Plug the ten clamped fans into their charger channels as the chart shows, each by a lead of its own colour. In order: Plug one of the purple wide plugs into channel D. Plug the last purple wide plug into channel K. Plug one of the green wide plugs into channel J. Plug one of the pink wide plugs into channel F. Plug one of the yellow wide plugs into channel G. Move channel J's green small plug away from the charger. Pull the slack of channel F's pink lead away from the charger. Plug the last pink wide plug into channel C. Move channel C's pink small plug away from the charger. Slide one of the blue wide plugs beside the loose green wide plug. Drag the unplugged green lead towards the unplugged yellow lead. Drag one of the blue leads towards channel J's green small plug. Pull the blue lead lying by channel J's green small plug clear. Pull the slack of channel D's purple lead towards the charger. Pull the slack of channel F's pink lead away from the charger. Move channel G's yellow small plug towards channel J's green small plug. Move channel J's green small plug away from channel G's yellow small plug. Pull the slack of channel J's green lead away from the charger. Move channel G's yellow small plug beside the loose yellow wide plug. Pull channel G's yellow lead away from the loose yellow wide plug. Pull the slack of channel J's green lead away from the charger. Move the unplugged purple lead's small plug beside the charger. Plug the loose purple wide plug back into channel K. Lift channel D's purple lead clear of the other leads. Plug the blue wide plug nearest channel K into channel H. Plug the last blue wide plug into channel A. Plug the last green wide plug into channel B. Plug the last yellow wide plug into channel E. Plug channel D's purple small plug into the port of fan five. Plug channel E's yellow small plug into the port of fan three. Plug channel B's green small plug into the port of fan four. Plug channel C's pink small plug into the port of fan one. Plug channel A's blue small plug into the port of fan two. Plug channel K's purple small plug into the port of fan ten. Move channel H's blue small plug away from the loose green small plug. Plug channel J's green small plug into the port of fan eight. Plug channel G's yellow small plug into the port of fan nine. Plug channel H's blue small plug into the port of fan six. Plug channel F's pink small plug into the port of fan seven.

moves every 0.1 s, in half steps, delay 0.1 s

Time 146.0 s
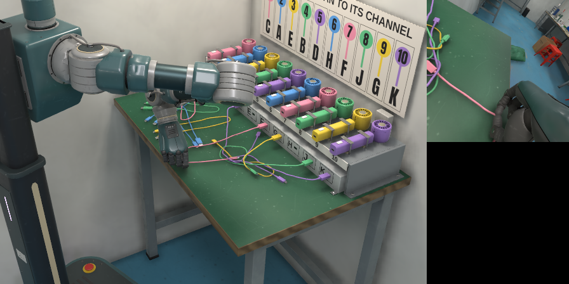C533 R478721556508599507526505404000t518540607i520551608m506545563r490543556l478542551e512638524

R482500497499500502500
R482500497
R482500497501498502500
R482500497499498502500
R482500497499500502500
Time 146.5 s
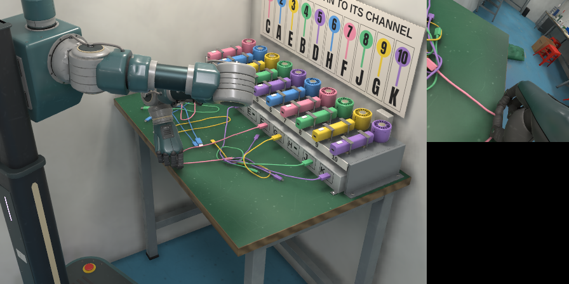C533 R474722555506600507527505404000t518540607i520551608m506545563r490543556l478542551e512639526

R483500499
R482500497501500502500
R482500497499500502500
R484502496499500502500
R489500499
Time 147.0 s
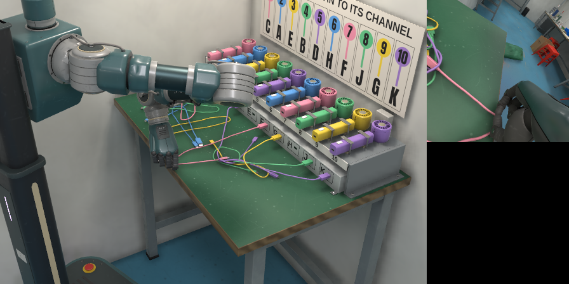C533 R470722555504600506527504404000t518540607i520551608m506545563r490543556l478542551e512640527

R493500498t502512493i502489493
Rt502514491i502487491
R496500499t502516490i503486490
Rt503518488i504484488
Rt503520486i504483486
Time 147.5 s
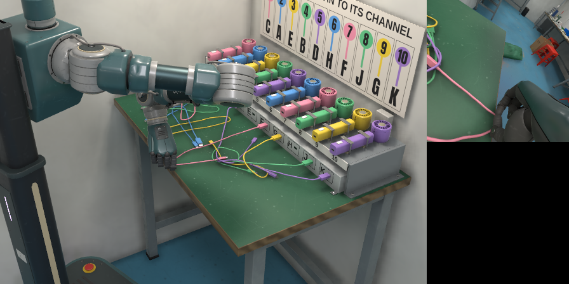C533 R470722554504600506527505404000t517540607i519551608m506545563r490543556l478542551e512641528

Rt504521485i505481485
hold
hold
Re501488504
Re499486504
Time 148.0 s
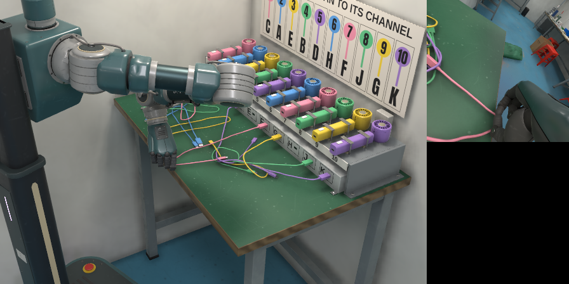C533 R470722554504600506527504404000t517540607i519551608m506545563r490543556l478542551e512641528

R496500501e499486504
Re499486504
R498502499e497482505
Re498480507
Re498480507
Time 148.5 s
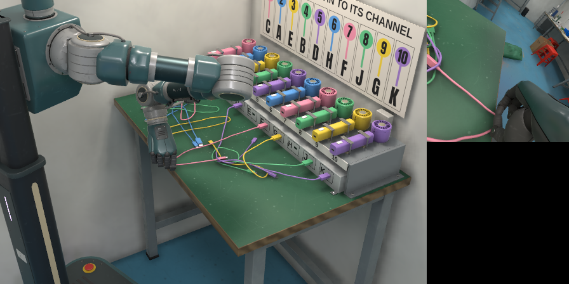C533 R470722554504600506527504404000t517540607i519551608m506545563r490543556l478542551e512637530

R496500501e495482506
Re496478507
Re495476510
Re496478507
Re497482503
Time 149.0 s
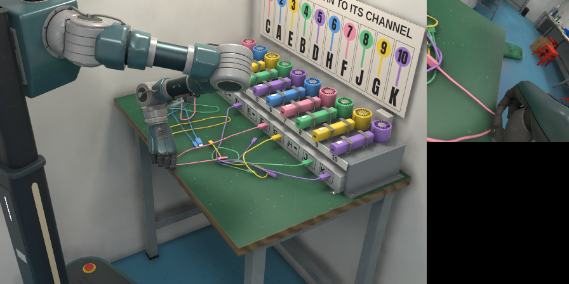C533 R470722555504600505527504404000t517540607i519551608m506545563r490543556l478542551e511632534

R496498499
Re500488500
R498496499
Rt503517488i504484488m500501499r500500499l500500499
Rt502515491i503487491
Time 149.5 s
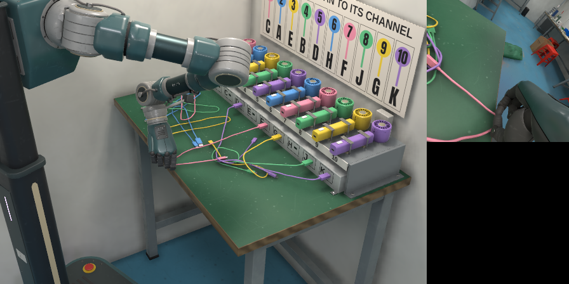C533 R470722555504600506527505404000t517540607i519551608m506545563r490543556l478542551e510629535

Rt501511493i502490493
Rl501500500
Ri502490493
Rm500499501r500500501
hold
R499500498500498500500
R506500492502492499500t502511493
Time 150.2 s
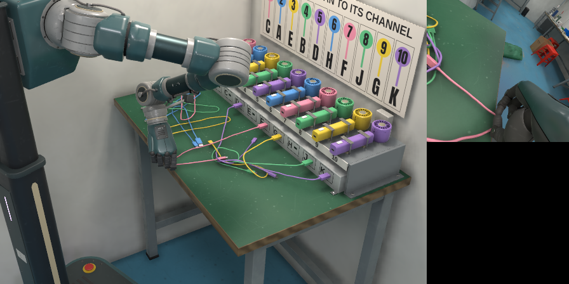C533 R470722555504600506527504404000t517540607i519551608m507545563r490543556l478542550e510629535

R514500485501484498500e501500470
R518498482501482496500e502502460
R519498482501482496500e501500462
R520498483503482495500e500496465
R520498483503480495500e499496463
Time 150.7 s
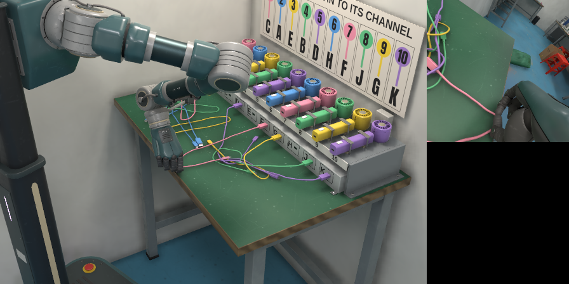C533 R474722551505600507539505408000t517540607i519551608m507545563r490543556l478542550e510629529

R519500486503480497500e499496461
R521500485501482498500e499494461
R521500485501482498500e497494461
R521498485501480496500e497494461
R521500485503480495500e494494460
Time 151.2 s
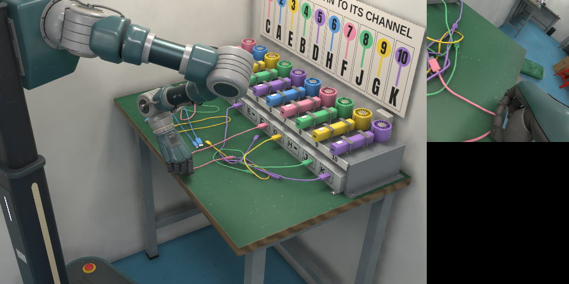C533 R480722547505599510555505416000t517540607i519551608m507545563r490543556l478542550e510628520

R521500487503482497500e493492456
R521500487501482498500e494490458
R522500489501480498500e491492457
R522500489501480498500e491490457
R519502488501482498500e490492459
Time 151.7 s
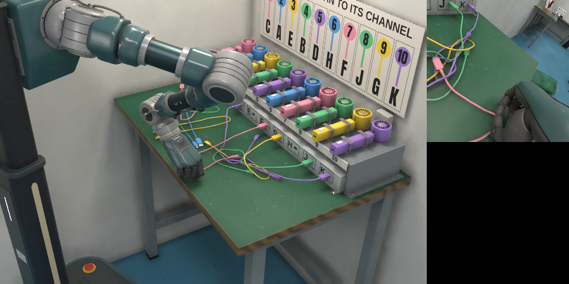C533 R486722544506599512569505427000t518540607i519551608m507545563r490543556l478542550e508627510

R516504491501484498500e492492467
R509506495501488498500e493498477
R504504499
R500500500
R498500501500500500500t501512493i502489493l500500501
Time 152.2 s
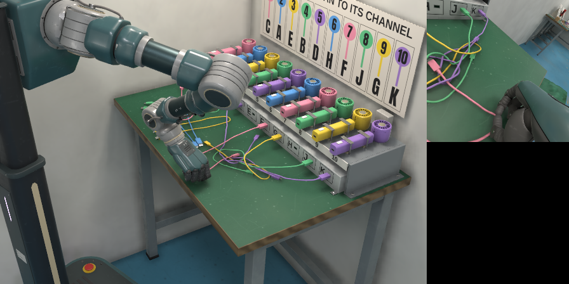C533 R490723542506599514576505435000t518540607i519552608m507545563r490543556l478542550e507626503

Rt502514492i503488492
R498500501t502515491i503487491
Rt503517489i504485489
Rt502516490i503486490
Rt502508494i502494494m500499503r500498502l500499501
Rt500497498i499506498m500499507r500499503l501498505
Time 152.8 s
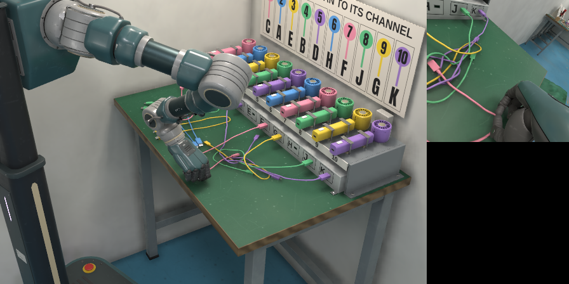C533 R490723543505599514576505435000t517540607i519552608m507545563r490543556l478542551e507626503

Rt500489500i498513500m500498508r500499506
Rt499487501i496514501m500499508r500499505
Rm500500505l500500502
Rt500496500r500500502l500500502
Rt499500500r500500502
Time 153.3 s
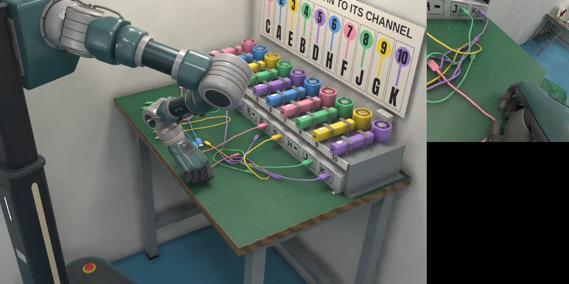C533 R490723543505599514576505435012t518527607i518566607m507543574r490541563l478540557e507626503

R498494501t500501500r500500502l500500502
R497476503500498500500r500500502
R494454514502494499500i500499500
R491432538501488498500r500499501l501499501
R489430566503482497500
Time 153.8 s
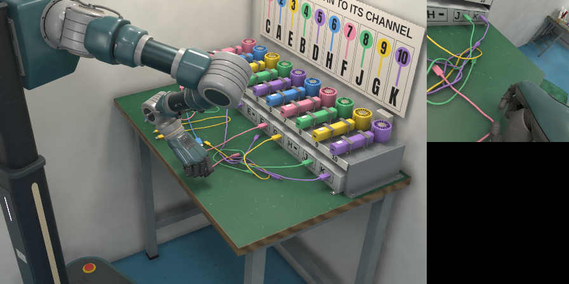C533 R489717545505599515577505437012t517528607i517566608m507543574r490541565l478540559e506624501

R484452593503478497500
R482480608505476496500
R482496614505476496500e518518607
R480498615505476496500
R480498615505476496500
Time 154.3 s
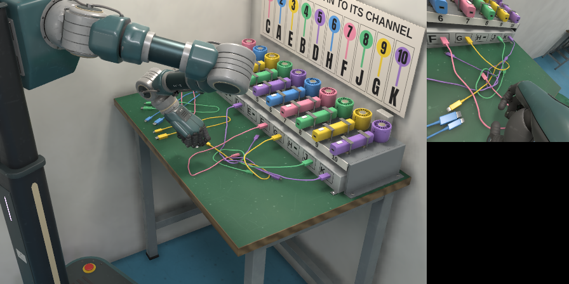C533 R486709570505598519588505454011t518528607i517566608m507543574r490540566l479539560e510625518

R480498613503476497500
R482498612505478496500
R482498614505478496500
R482498612505476496500
R480498613506476498500
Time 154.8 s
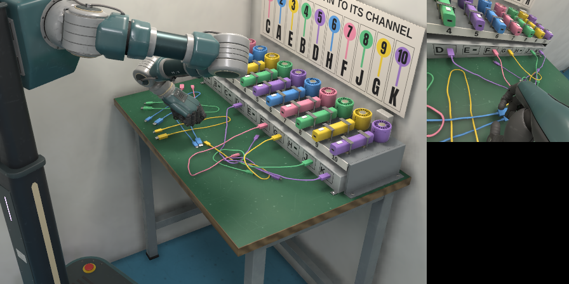C533 R481709599503597523596503473011t518528607i517566608m507543574r490540566l479539560e509628543

R480498613506476498500
R482498614506476498500
R482498612506476498500
R482498612506478498500
R482498612506478498500
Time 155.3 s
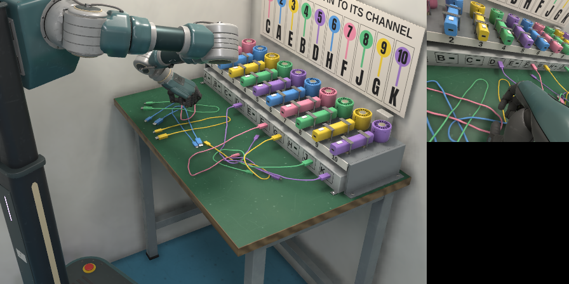C533 R477709629499596527600503494011t518528607i517566608m507543574r490540566l479539560e504628562

R482498612506476500500
R482498612506476500500
R482498612506476498500
R482498612506476498500
R483508610506478498500
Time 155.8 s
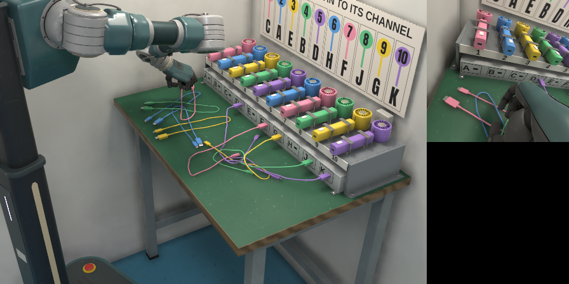C533 R472709658493595530599502514011t518528607i517566608m507543574r490540566l479539560e495628577

R484534599506480500500
R486550579506482500500
R492538542
hold
R499502496
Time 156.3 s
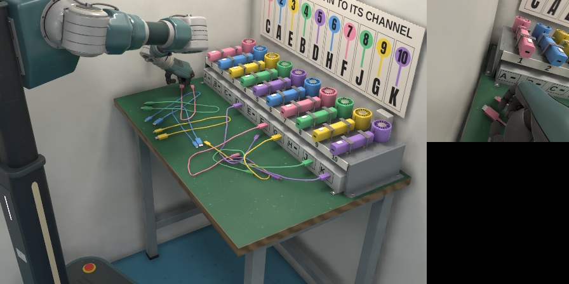C533 R469716678489594532596502528011t518528607i517566608m507543574r490540566l479539560e484633588

hold
hold
hold
R500500500
R499502498
hold
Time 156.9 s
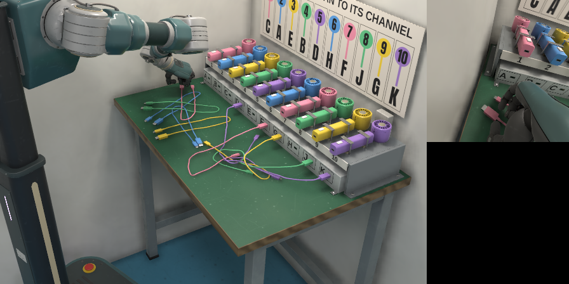C533 R470716677489594533596501528011t518528607i517566608m507543574r490540566l479539560e484634588

R498500499
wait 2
R501510504
R505528509499498498500
R502534508
R501526504
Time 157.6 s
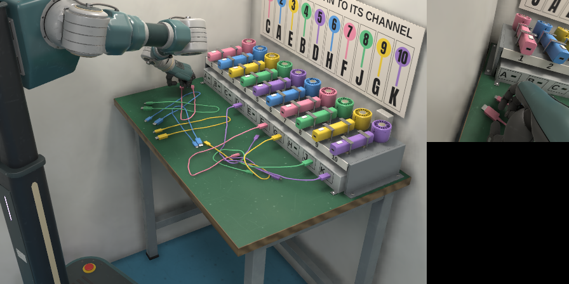C533 R470719678489594533596501528011t518528607i517566608m507543574r490540566l479539560e483635589

R498518501
R498514499
R498510499
R499508498
hold
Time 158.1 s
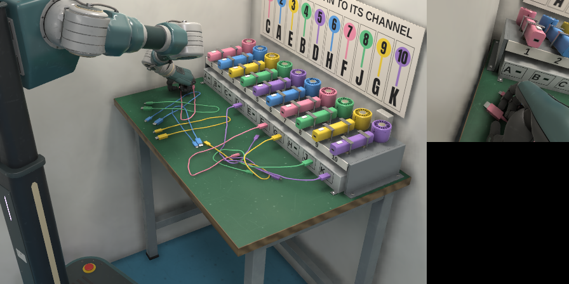C533 R470724679490594533596501529011t518528606i518565607m507543574r490540566l479539560e481638589

hold
hold
hold
Rt499504500i500497500
Rt500505500i501496500
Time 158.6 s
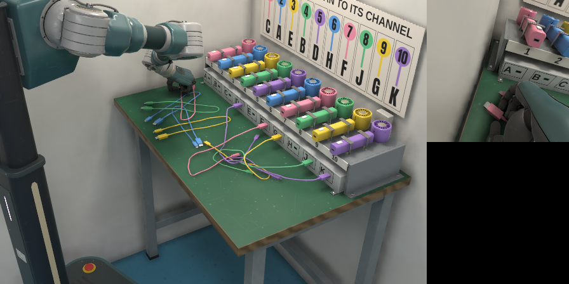C533 R471724679489594533596501529011t518528606i518565607m507543574r490540566l479539560e481638589

Ri501496500
Ri501496500
Ri500498501
Rt500502498i500496498
Rt501510495i502489494m500500497r500500497l500500498
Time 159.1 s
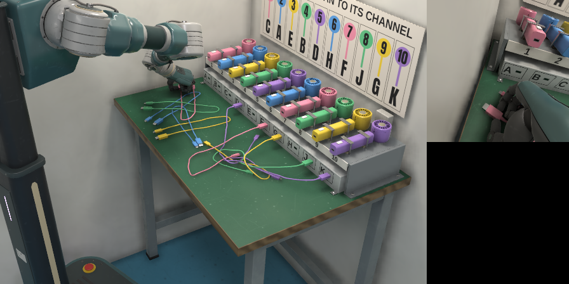C533 R471724679489594533596501529006t518532606i519561608m507543574r490540566l479539560e481638589

Rt502517491i503483490l501500497
R497500497t502517491i503484490m500500497r500500497
R498494499t502519490i503482489m500500497r500500497l501501497
R498486499m500500497r500500497
R498476499t502515493i502485492m500500497r500500497l500500498
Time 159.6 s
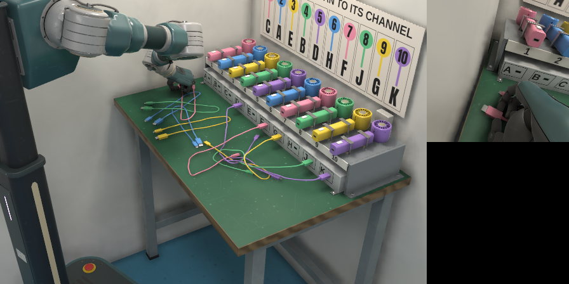C533 R471724679489594532596501529004t518533605i519560607m507543570r490540562l479539556e481638589

R502466493500504500500t501510495i502489494m500500497r500500497l500500498
R512442478500516500500t501508496i500491495m500500497l500500498
R524430461499530498500i499491495m500500497r500501497l500501498
R531442451499542498500m500500497l500501498
R532470448498552499500t502511495i503488494m500501498
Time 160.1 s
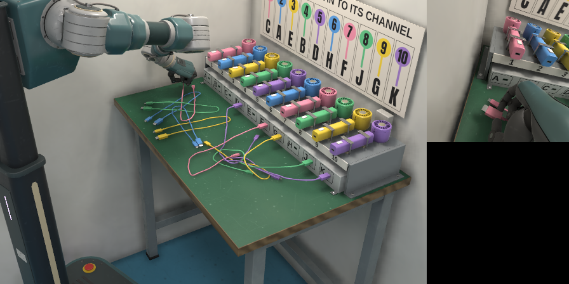C533 R474712675493594534598500518004t517533606i518560608m507543565r491540558l479540553e486632587

R531488451498556501500t502513493i503486492r499501499l500501499
R530498453498558499500t502515492i502485491m500501499r499502499
R530500453498558499500t503517491i499483489
R528500454498556499500t504519489i497482487
R530500453498556499500r500501500
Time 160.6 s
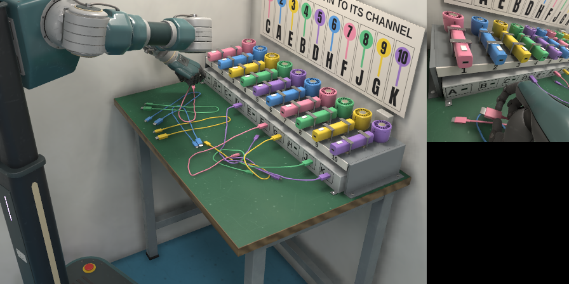C533 R483708662510594532596500471004t517533606i520560608m507545563r490542556l478542551e487633586

R530500453498558499500
R528500454498558499500t503515492i502485491r500501499
R530504453498556501500i502485490
R532514448498554501500t502511494i501489493m500501499l500501499
R539524450498548499500t501508496i502491495
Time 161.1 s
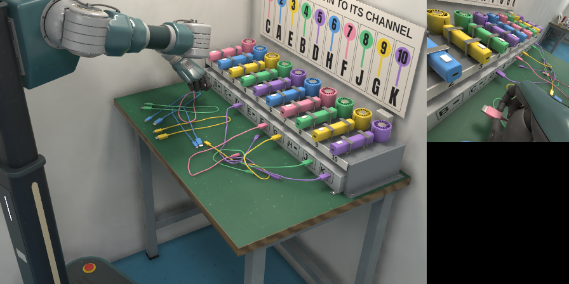C533 R491709650524595522570499428004t518533606i518559608m507545562r490543556l478542551e486636585

R543534464498534499500
R540532481500518500500m500500501
R523518493
Rt501509495i502491494l500499501
Ri501491495
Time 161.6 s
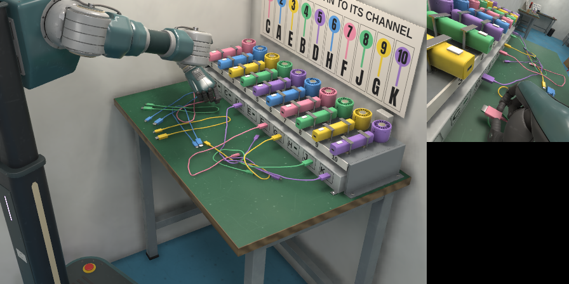C533 R502716642528595514549498413005t519533606i519559608m507546562r490543555l478543550e486640583

Rt501509496
hold
hold
R496498501
hold
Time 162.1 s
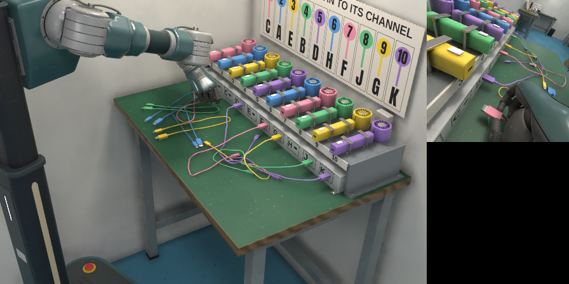C533 R502716642528595514549498413005t519533606i518560608m507546563r490543555l478542551e486640583

hold
hold
R510498505501488496500
R522498512502476491500
R519498509502480493500
